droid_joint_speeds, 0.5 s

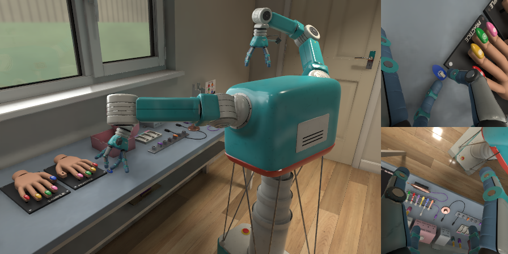R joints 126 68 -68 109 133 -106 -12, 329 -186 372, 0 0 -100, 0 100 0, 126, tips 0 -73 123, 72 0 123, 0 72 123, -72 0 123. L joints 62 89 -76 106 68 -94 -36, 377 574 20, -18 54 -82, -27 77 57, 15, tips 0 14 123, 96 0 109, 0 -14 123, -92 0 112. Torso joints 302. Base. Camera -557 834 560, 76 -53 -37, -57 -82 0

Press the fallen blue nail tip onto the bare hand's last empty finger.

[0.00, 0.00, 0.00, 0.00, 0.00, 0.00, 0.00, 0.00, 0.000, 0.000, 0.000, 0.000, 0.000, 0.000, 0.000, 0.000, 0.000, 0.000, 0.000, 0.000, -0.03, 0.05, 0.00, 0.04, 0.00, 0.03, 0.00, 0.88, 0.000, 0.000, 0.000, 0.000, 0.000, 0.000, 0.000, 0.000, 0.000, 0.000, 0.000, 0.000, 0.000, 0.000, 0.000, 0.000]
